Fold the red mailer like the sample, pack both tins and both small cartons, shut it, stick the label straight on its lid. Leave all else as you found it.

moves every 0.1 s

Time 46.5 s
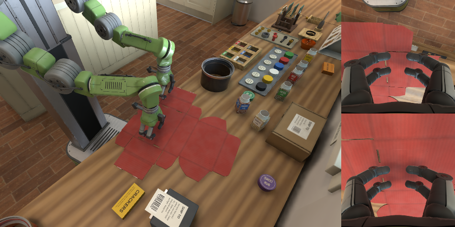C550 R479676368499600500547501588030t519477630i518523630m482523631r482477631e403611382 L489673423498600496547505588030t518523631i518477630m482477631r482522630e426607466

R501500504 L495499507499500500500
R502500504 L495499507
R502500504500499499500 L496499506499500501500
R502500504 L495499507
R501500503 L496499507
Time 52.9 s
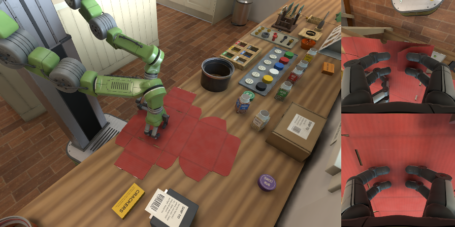C550 R483683373501600500547500588030t518477631i518522630m482523630r482477630e407611383 L469677404484594470544534583030t518523630i518477630m482477631r482523630e419609469

Rr500498502 L506452503508500495500
L514458513509500496500
Ri500508504 L526475524508500497500
L536492531506500498500
Ri500508504 L544504529504500498500t500500499
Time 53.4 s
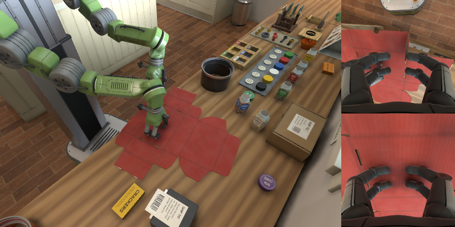C550 R483683373501600500547500589030t518477631i518523630m482523631r482477631e407611383 L481661414491598482546520587030t518523631i518477630m482477631r482523630e422602468

Rt501497502 L548507522504500498500
Ri500509504 L550510508504500498500
L550513495504500498500
L550515487503500497500
Rt500498502 L550515485503500497500
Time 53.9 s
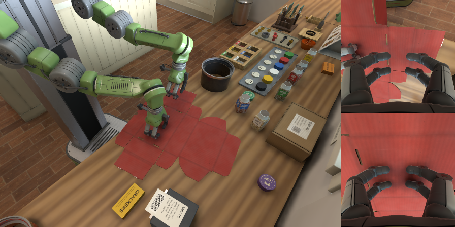C550 R483683373501600500546500589031t519477631i518523630m482523631r482477631e407611383 L504667416492599488546514587030t518523630i518477630m482477631r482523630e441602460

L550515484503500497500
L549515483502500497500
L545519484502500497500
L539523486
Rt499498502 L525524491501500498500
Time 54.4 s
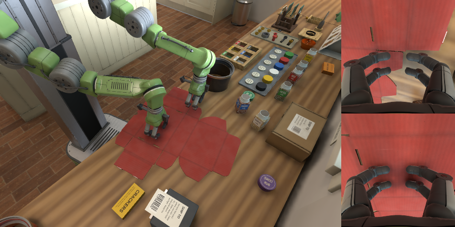C550 R483683373501600500546500589031t519477631i518523630m482523631r482477631e407611383 L529678408494600492547509588030t518523630i518477630m482477631r482523630e465594448

L510523495
L501517498
hold
Ri500508504
Rr500497501 Lr500500501
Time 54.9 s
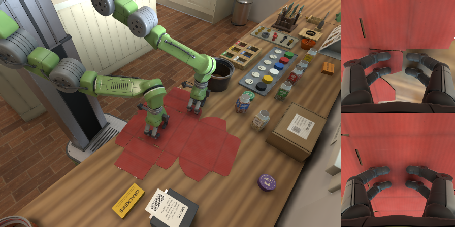C550 R483683373501600500547500588031t518477631i518523630m482523631r482477631e407611383 L530683407496600492547509588030t518523630i518477630m482477631r482523630e469592445

Rm500503502
Ri500507505
Rr500498501 L499501498
L496501493
L495500491498500501500
Rt500499502 L496497494492500505500
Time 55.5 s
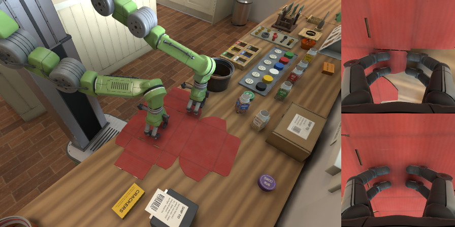C550 R483683373500600500547500588031t518477631i518523631m482523631r482476631e407611383 L529683405496600492547509588031t518524630i518477630m482477631r482524631e469592444

L499493499486500508500t500499500r500499500
L500490500483500509500
Rr500499501 L499487499486500507500
Rt501499501 L498485496492500504500t500497499r500497499
L497484494t500496499r500496499
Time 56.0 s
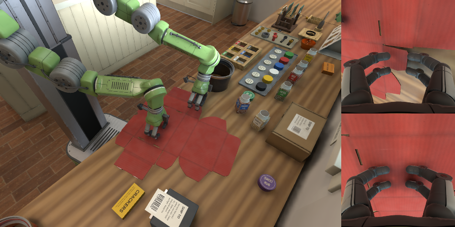C550 R483683373500600500547500589031t518476631i518523631m482523631r482476631e407611383 L529678405485594471544533583032t518525631i518477630m482477631r482525631e472591450

L495484491
L494484489t500495499r500496499
Ri500507504r500500501 L493486487r500496499
L494489491
Rt500500501 L500493502501500500500
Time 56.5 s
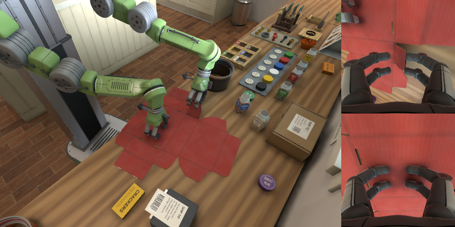C550 R483683373501600500547500588031t519477631i518523631m482523631r482476631e407611383 L527669401485594470544533583028t518521630i518477630m482477631r482521630e469590450

L506500513
Rr500500501 L510513518501500500500t500501500r500501500
Rm500502502 L508526516t500502500r500502500
Rt499499501 L504531508t500503501r500502501
L500526499
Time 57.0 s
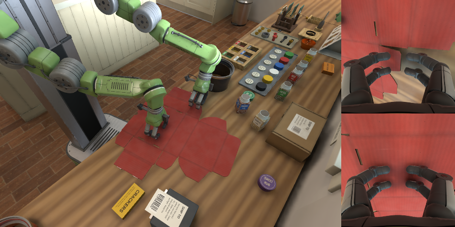C550 R483683373501600500547500588031t519477631i518524631m482524631r482477631e407611383 L530679407484595471544533583030t518523630i518477630m482477631r482522630e473590451

L495514491
L492501485
L489492483
L489484480
Rm500501501 L488477478
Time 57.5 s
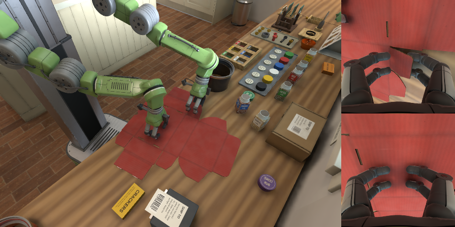C550 R483683373501600500547500588030t518477631i518524631m482524631r482477631e407611383 L526677399485595472544532584031t518523631i518477630m482477631r482523631e471591448

Ri500506504 L486476474e486501491
L483482469e488501488
L482493467499500501500t500499499r500500499e492499486
Rr500501500 L482506467497500502500
L485517473495500502500
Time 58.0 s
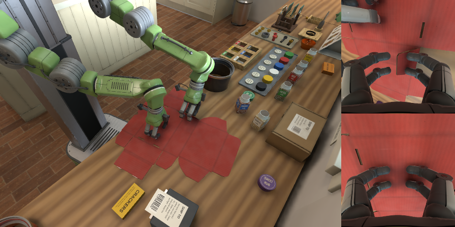C550 R483683373501600500547500588030t518477631i518524630m482524631r482477631e407611383 L517673383483594470544535583030t518523630i518477630m482477631r482523630e466591442

L491524483
Ri500505505m500501502 L496523492t500499500
L498513498r500500501
Rt501499501 L499504500500500500500t500500501
Rm500501502 Lt500501501
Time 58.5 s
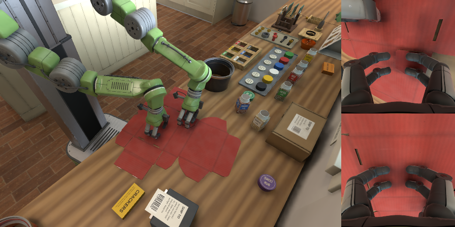C550 R483683373501600500547500588030t519477631i518523631m482523631r482477631e407611383 L516679380483593468544536582029t518522630i518477630m482477631r482523630e467591439

Lt500501501
Rr500499500
L498495499501500500500
Rt500499500i500506504m500501501e499503501 L498474497504501498500t500502501e489502500
L499456499507501496500t500501500
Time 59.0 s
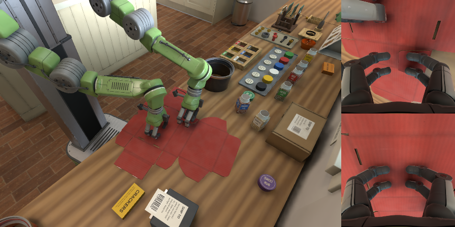C550 R484683373501600500546499589030t519477630i518523630m482523630r482477630e407611383 L516673379485595472545532583030t518523631i518477630m482477631r482523631e466591439

L502452511509501495500
L505464527508501496500
L509482542506500497500
L510497552505500498500
Rt499500501i500506505 L509505556505500499500
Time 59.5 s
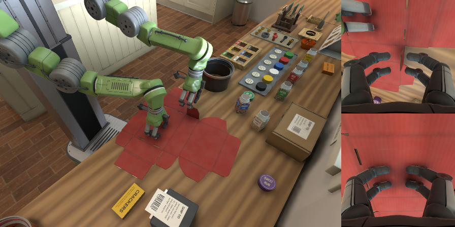C550 R484683373501600500547499588030t519477630i518523630m482523630r482477630e407611383 L520662397491598483547520586031t518523631i518477630m482477631r482523631e459592446

Rr500500501 L506508556504500498500
L501512555504500498500
Rm500502502 L497516553505500498500
L495518551505500498500
Rr500499501 L494522549504500498500
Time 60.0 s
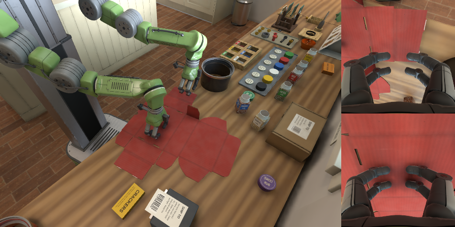C550 R483683373501600500547499588030t518477630i518523630m482523630r482477630e407611383 L519669425495599489547512587031t518523631i518477630m482477631r482523631e452600459

L494528544504500499500
L495531534503500499500
L497531517
Ri500507505 L498524504
L499513499
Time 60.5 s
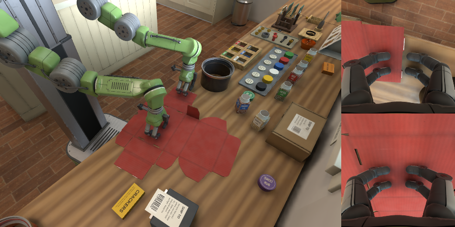C550 R484683373501600500547500588030t518477630i518523630m482523630r482477630e407611383 L518683437495600492547509588031t518523631i518477630m482477631r482523631e448607465

Rt501499501r500499502 L500503499501500499500
L499501499
hold
L498501497
Rt500499501 L495501493t500499500
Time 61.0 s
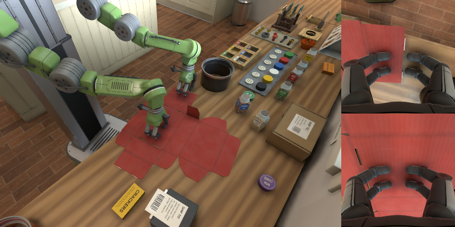C550 R483683373501600500547500588030t519477631i518523631m482523631r482477631e407611383 L518683437497600493547508588030t518523630i518477630m482477630r482523631e448607464

L493499491497500502500
Rr500498501 L495496494491500506500t500499501
L499493498486500508500
L500490499484500509500
L499486498486500507500t500497499r500498499
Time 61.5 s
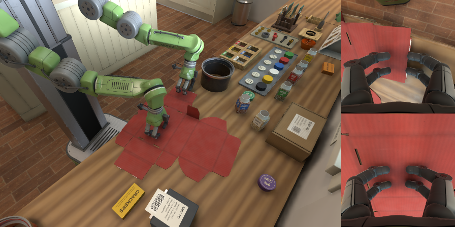C550 R484683373501600500547500588030t519477631i518523630m482523631r482477631e407611383 L516680435486596474546529584032t518525632i518477630m482477631r482525632e450605467

Rt499499501 L497482495492500504500
L495479491t500496498
L493479487t500495498r500497498
Rt500500501 L491482483r500496498
L490485481t500494498
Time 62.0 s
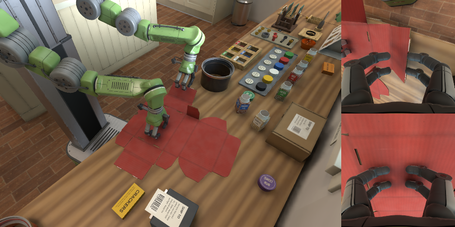C550 R484683373501600500547500588030t518477631i518523630m482523631r482477631e407611383 L514670431485594471545533583031t518524630i518477630m482477631r482524630e450602467

Ri500508505 L492487485t500497499i500502499m500502499
L498489496500500500500t500497499i500505498m500505498r500496499
L505495509501500500500t500497499i500507497m500507497r500495498
L509506516501500500500t500501501i500498501m500498501r500502501
Rm500502502 L509518517t500502502m500496502r500503502
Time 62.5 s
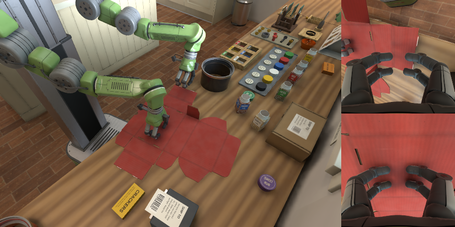C550 R483683373501600500547500589030t518477631i518523631m482523631r482477631e407611383 L514667432484595472545532583023t518520629i518482628m482482629r482519628e450601467

L508524516
L507525513
L503527506
L499524498
L494514490
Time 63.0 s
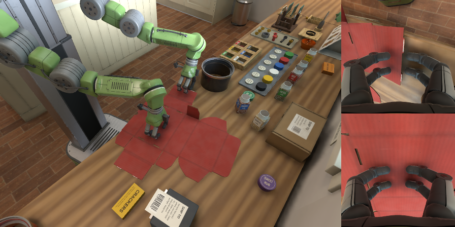C550 R483683373501600500546500589030t518477631i518523631m482523631r482477631e407611383 L517681436484594472545533583030t518523631i518477630m482477631r482522630e453604468

L492501485
L490492483
L490484482
Rt501499500 L490477482
L490472482
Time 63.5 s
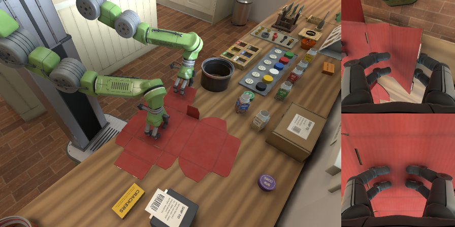C550 R483683373501600500546500589030t519477630i518523630m482523631r482477631e407611383 L512674427485595472545532583030t518523631i518477630m482477631r482523631e449604466

L490469481
L488469478
L486471475
L484474471
Ri500508505 L483478468
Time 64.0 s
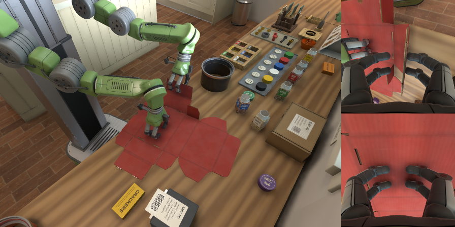C550 R483683373501600500547500589030t519477630i518523630m482523631r482477631e407611383 L505659415485595472545532583031t518523631i518477630m482477631r482523631e444599463

L482483467
L483489469t500499499
L486494475
Rt499500501 L492498486
hold
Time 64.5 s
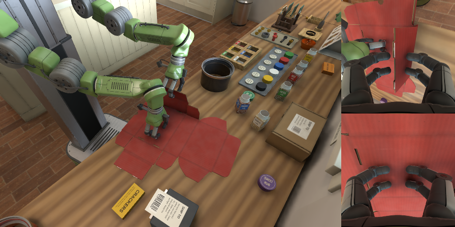C550 R483683373501600500547499589030t519477630i518523630m482523631r482477630e407611383 L499655403485595472545532583030t518523630i518477630m482477631r482523631e442597459

hold
Rm500503502
Rt500499500m500503501
Lt500500501
L500501499
Ri500508505
Rr500498502
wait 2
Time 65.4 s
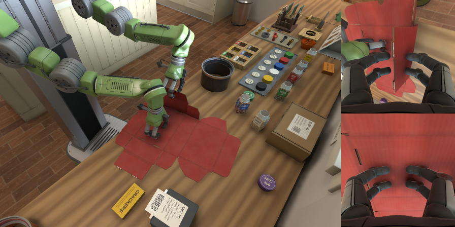C550 R483683373501600500547500588031t518477630i518523630m482523630r482477630e407611383 L499655403484595472545532583030t518523631i518477630m482477631r482523631e442597458

Rt500500501 L506483509498500501500
L511467518495500503500
Ri500508505m500502502 L510462518490500505500
R494506500 L504471510489500506500
R486494496500500501500 L494490490497500502500
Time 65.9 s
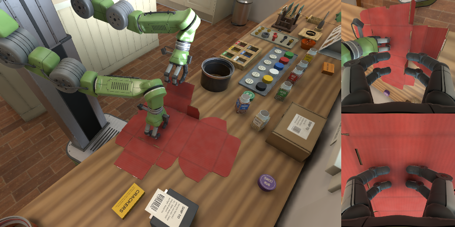C550 R483683373501600500547500588031t518477631i518524631m482524631r482477631e407611383 L502642409479590461543544579030t518523631i518477630m482477631r482523631e444592462

R474481491501500501500 L485508473508500496500
R460480483502500499500m500499500r500500499 L481522468515500492500
R449488478502501498500i500495497m500498498r500501498 L482528472516500491500
R443497476503501499500i500493496 L485533477515500491500
R444498476503500499500i500493496 L487534480515500491500
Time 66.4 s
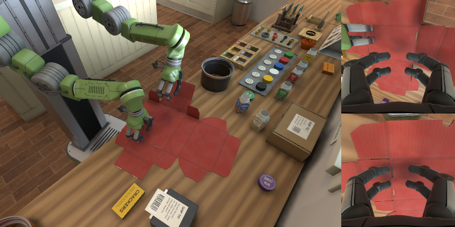C550 R466677366502600503547496588036t518477631i518528634m482524631r482476631e387616383 L496651397488597479546525585030t518523631i518477630m482477631r482523631e440595454

R445499476503500499500t500500499 L489535481515500491500
R449499477502500499500 L490533482514500491500
R467499485 L493521488509500494500
R487499495 L497507496
R497499501500500501500
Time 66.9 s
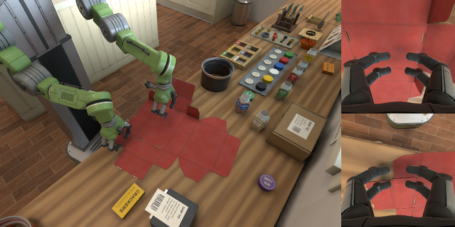C550 R444677356504600507547492588031t518477630i518523631m482523630r482477630e372617385 L492666389500600501548499588030t518523631i518477630m482477631r482523631e439598445

R499500502
hold
L499500501
hold
hold
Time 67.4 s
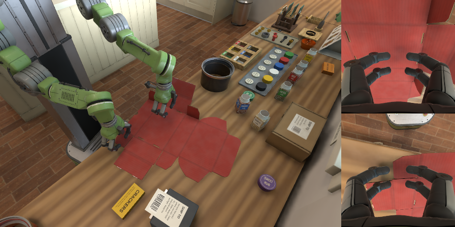C550 R444677356503600507547492588031t518477630i518523631m482523630r482477630e372617385 L492666389500600500548500588030t518523631i518477630m482477631r482523631e439598445

L498500501
hold
hold
hold
R500508500 L499519501t500499500i500501500m500501500r500499500
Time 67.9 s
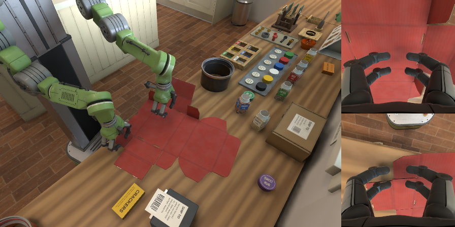C550 R444677356504600507547492588031t518477630i518523631m482523630r482477630e372617385 L492666389500600500548500588030t518523631i518477630m482477631r482523631e439598446

R499515500 L499539501t500495498i500507497m500508497r500493497
R499515501 L499543501t500498500i500502500m500502500r500498500
R500509501 L500533500t500497498i500504498m500505498r500495498
R500506501 L499523501t500492496i500512495m500512494r500488495e502509498
R499505501 L499516502t500501500i500500501m500501500r500499500e501508499
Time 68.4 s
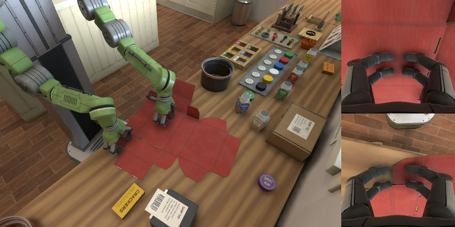C550 R444683356503600507547492588031t518477630i518523631m482523630r482477630e372619385 L492684389500600501548499588014t518516627i518486627m482487627r482513627e440604444

L499508501t500497499i500507498m500507498r500493498e501505499
Lt500505505i500493505m500492505r500508505e501503499
Lt500505505i500492505m500491505r500509505
Lt500506506i500490506m500489506r500510506
Lt500506505i500490505m500489505r500510505
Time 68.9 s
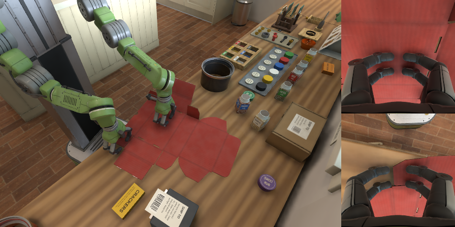C550 R444683356504600507547492588031t518477630i518523631m482523630r482477630e372620385 L492683389501600500548500588017t518516629i518484629m482484629r482517629e440604444

Lt500507505i500490505m500490505r500509505
R501501500 Lt500507505i500491505
Li500492505r500508504
Lm500493504r500507504
Lt500506505i500493505m500494504
Lt500506504
Rr500501501
R502501503 Lm500495503r500505503
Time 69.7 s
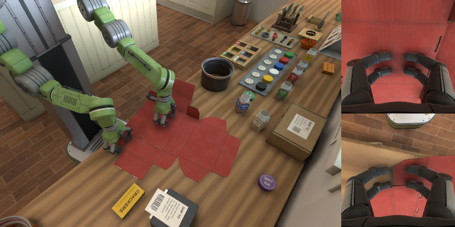C550 R444683356504600507547492588030t518477630i518523630m482523630r482477630e372620385 L492683389501600500548500588022t519519631i518481631m482479631r482520631e440604444

R505501508
R505499509504500498500 Lt500506504m500496503r500504503
R503496505511500494500r500500501
R501493501515500492500
R501490501516500492500t500503499 Lm500497503
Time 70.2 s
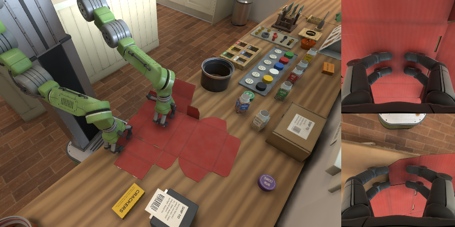C550 R445682358510598519546479586032t518475631i518523631m482523630r482475632e372620384 L492683389501600500548500588023t519519631i518481631m482480631r482521631e440604444

R502487502512500493500r500503499
R504484504507500496500t500504499 Lr500503502
R505483507r500504498 Lt499506503r500502502
R506484509t500504499r500505498 L498511504t499505503
R507485511t500501500 Lm500497503r500501502
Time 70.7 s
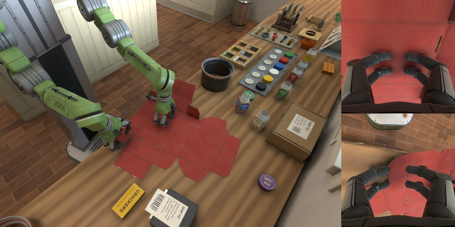C550 R446674360516594529545466583029t518478630i518523631m482523630r482473632e372618384 L492683389501600500548500588024t518520631i518481631m482480631r482521631e440604444

R508486512t500499500r500508498
R504489507500500500500 Lt500504503m500498502
R498492495499500501500r500509499 Lr500500502
R494502486r500506499
R492516482r500499500 Li500494503r500500501
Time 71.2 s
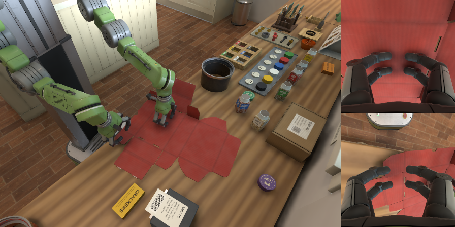C550 R446669360515595528545468583029t518477630i518523631m482523630r482481630e372616384 L492683389501600499548500588024t518520631i518480631m482479631r482520631e440604444

R493528487r500496501 Lt500503502i500495503
R497532494 Lm500499501r500500501
R502524502 Lt501503502m500500501
R506512511
R509499516 Lt500502501i500498502m500501500r500498500
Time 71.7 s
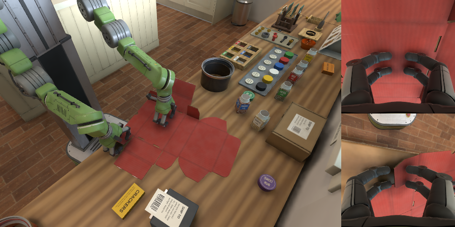C550 R445681358515595529545468583030t518477630i518523631m482523630r482478631e372620383 L492683389501600500548500588025t519520631i518480631m482479631r482520631e440604444

R510490519 Lt500498499i500504499m500505498r500495498
R511482520 Lt500495498i500508497m500508496r500492496
R513476522 Lt500494498i500510496m500509496r500491496
R515477527
R517483532 Li500503500m500502500r500498500
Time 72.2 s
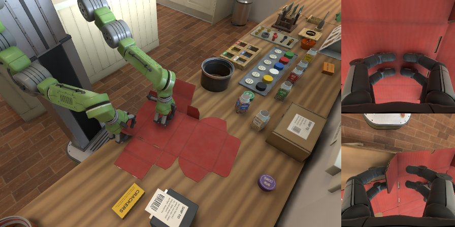C550 R451673369515595528545468583030t518477630i518523631m482523630r482477631e372617385 L492684389501600500548499588012t519516627i518488626m482488627r482511627e440604444

R517495534502499499500 Lt500500502i500498502m500499502r500502502
R517508532504499498500 Lt500501503i500496503m500497503r500504503
R513519525505500498500 Lt500502503i500495503m500496503r500505503
R508525515 Lm500495503r500505503
R503522507 Lt500503503i500495503m500495503r500505503
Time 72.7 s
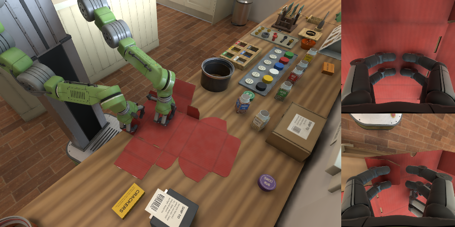C550 R458677383517593532544464582030t518477630i518523631m482523630r482477630e375618385 L492684389501600500548499588012t518515627i518488627m482488627r482512627e440604444

R501511502500500499500 Li500495503m500495503r500505503
Lm500495503
Rt500499501 Li500495503
hold
R500491502499500501500r500499501 Lt500503503r500504503
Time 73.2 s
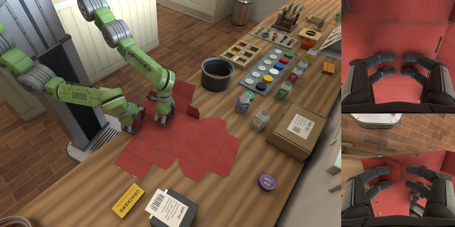C550 R459680383517593532544464582029t518477630i518523631m482523630r482478630e375619385 L492684389501600500548499588014t518516628i518486627m482486628r482514628e440604444

R502471505495500503500t500499502
R502455500492500504500t500500501r500499501 Lm500496503
R499453488491500504500
R495466473492500504500t500501499
R493484458494500504500
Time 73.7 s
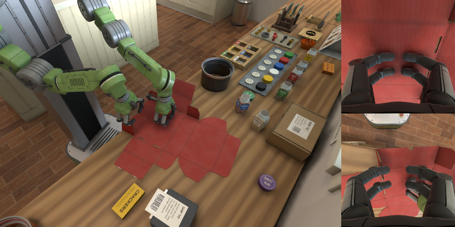C550 R458662379512597520546477586030t518477631i518523631m482523630r482477631e377613385 L492684389501600500548500588014t518516628i518486628m482486628r482514628e440604444

R496499449496500503500r500500499 Lr500505502
R503505447496500503500
R513509451496500503500 Lm500496502
R526511458496500502500
R535514464496500501500 Lr500503502
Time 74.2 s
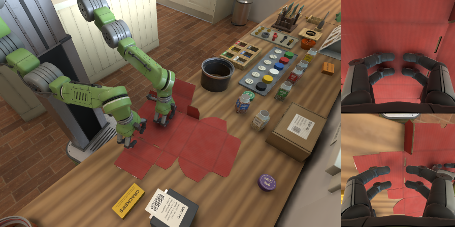C550 R464665352506599514547485587029t518477630i518523631m482523630r482477630e389612377 L492684389501600500548499588015t518516628i518486628m482486628r482515628e440604444

R540515466496500501500
R541515467496500501500
R540514468
R539517469496500500500
R537522472496501500500
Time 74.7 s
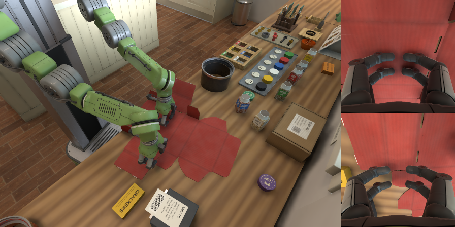C550 R484674335503600509547490588029t518477630i518523631m482523630r482477630e412605365 L492684389501600500548499588015t518516628i518486628m482485628r482515628e440604444

R527525480497500500500
R514525491
R504520499
R500510501
hold
